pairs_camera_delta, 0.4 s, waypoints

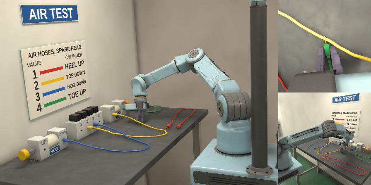R 9 143 1866, 2 99 -15, -99 4 16, 13. Base. Camera 1346, -7 -98 -20

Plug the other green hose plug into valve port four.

position x=-1 y=-31 z=+17 rotation rx=-0.2 ry=+0.4 rz=+0.1 grip=-13 | base forward=+0 left=-1 turn_left=+0.0
